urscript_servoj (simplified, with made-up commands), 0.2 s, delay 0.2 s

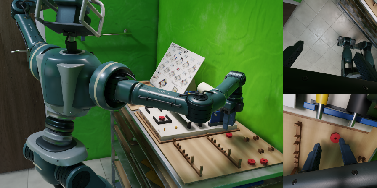R joints 75 76 -70 82 -94 96 -82, 439 -517 74, -1 1 -100, 100 -5 -1, 39. L joints 2 134 10 94 135 -96 10, 357 412 328, 0 0 -100, 0 -100 0, 110. Torso joints 355. Base. Camera -633 -933 640, 71 60 -37, 66 -75 3
right: servoj([1.3133, 1.3299, -1.2132, 1.4354, -1.6397, 1.6756, -1.4270])
right: rq_move(164)
left: servoj([0.0351, 2.3332, 0.1807, 1.6441, 2.3534, -1.6835, 0.1787])
left: rq_move(0)
set_torso([0.355])
set_base([0.000, 0.000, 0.0000])

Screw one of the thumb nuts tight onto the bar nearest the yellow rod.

right: servoj([1.3090, 1.2915, -1.2167, 1.3690, -1.6597, 1.6569, -1.5093])
set_base([0.000, 0.000, 0.0001])
